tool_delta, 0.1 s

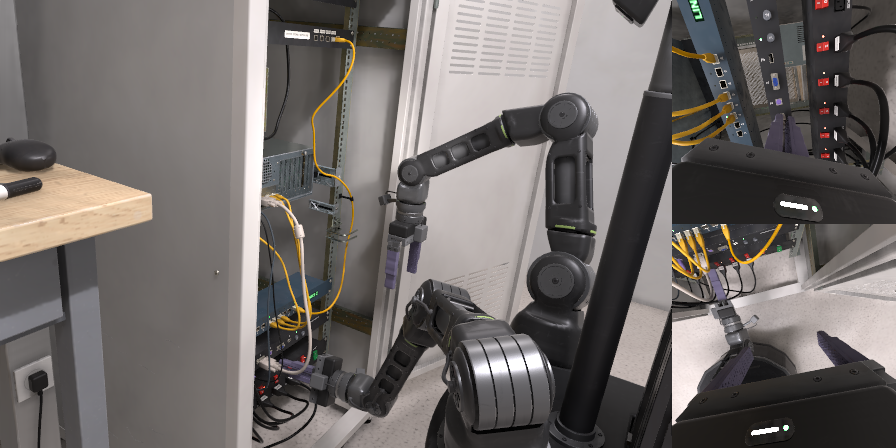R 204 531 1199, 0 100 0, 54 0 84, 110. L -64 778 1147, -87 8 49, -12 92 -36, 7. Camera 1111, 3 33 95, 100 -8 0

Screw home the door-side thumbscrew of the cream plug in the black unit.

R500500500500500500500 L501501500499500500517
